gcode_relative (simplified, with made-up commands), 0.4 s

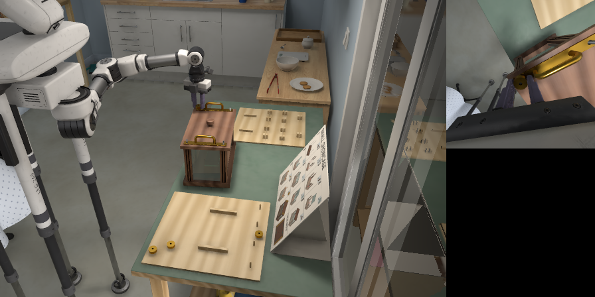R 538 451 219, 0 0 -100, 98 -21 0, 27. Base. Camera 966 -986 965, -18 82 -55, 98 21 -1

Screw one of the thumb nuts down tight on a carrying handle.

G91 G1 X0.0 Y0.0 Z0.0 A0.0 B0.0 C-41.3 S41.9
